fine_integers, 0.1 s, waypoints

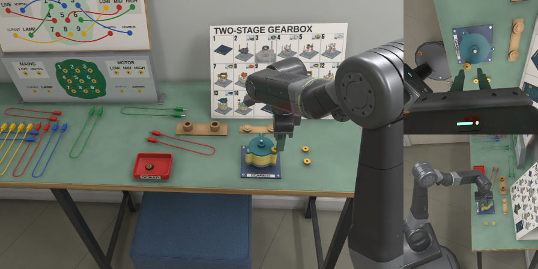R 529 -2 105, 0 0 -100, 92 -38 0, 30. Base. Camera -88 352 861, 68 -15 -71, -29 -95 -8
52865,-178,10542,-26093,-17411,-1,2959,0,0,0

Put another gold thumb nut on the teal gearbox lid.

54877,-8713,9758,-16537,-26631,13,2959,52,49,1
